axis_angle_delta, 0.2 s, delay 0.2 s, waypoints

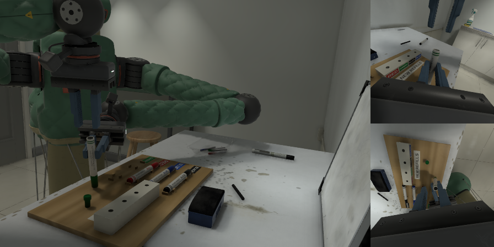R 765 -81 189, -13 7 -99, -52 -85 1, 26. L 723 -64 107, 87 -43 -23, -44 -90 0, 15. Base. Camera 1359 -172 320, -86 46 -22, 46 89 5

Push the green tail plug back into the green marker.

right position: 2.7 -0.7 -10.8; rotation: -0.42 -0.73 -0.54 8.4
left position: 0.0 0.0 0.0; gripper: 0.0
base: 0.0 0.0 -0.1
